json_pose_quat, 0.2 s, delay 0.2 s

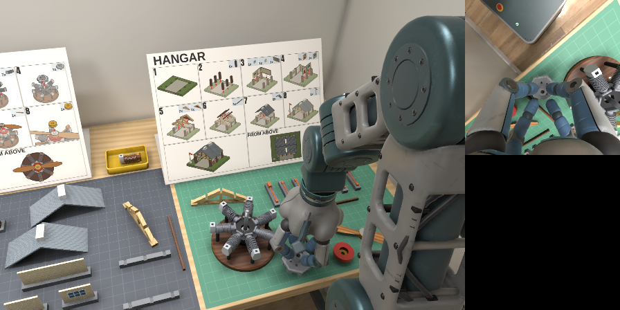R 390 -224 51, 0 0 -100, 100 -5 0, 27, tips 0 -23 157, 23 0 157, 0 22 157, -23 0 158. Base. Camera 74 100 688, 65 -33 -68, -42 -91 5
{"arm": {"position": [0.390, -0.224, 0.051], "rotation": [0.001, -0.724, -0.690, 0.000], "gripper": 0.027, "thumb": [0.000, -0.023, 0.157], "index": [0.023, 0.000, 0.157], "middle": [0.000, 0.022, 0.157], "ring": [-0.023, 0.000, 0.158]}, "base": [0.000, 0.000, 0.000]}

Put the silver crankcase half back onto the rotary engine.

{"arm": {"position": [0.391, -0.224, 0.033], "gripper": 0.017, "thumb": [0.000, -0.018, 0.157], "index": [0.018, 0.000, 0.157], "middle": [0.000, 0.017, 0.157], "ring": [-0.017, 0.000, 0.158]}}
